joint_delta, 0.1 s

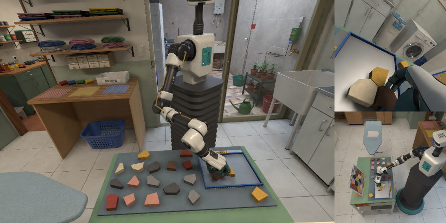R joints 5 32 92 57 -62 -38, 464 -342 48, 8 6 -100, 82 56 10, 41, tips 15 18 125, 24 74 126, 6 74 126, -11 42 56, -22 42 51. Torso joints 454. Base. Camera 739 -799 674, -71 50 -49, 60 80 -6

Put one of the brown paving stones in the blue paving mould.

R463529501586588457485t501511498i499495499m500495498r500500500l500500500 B500500500
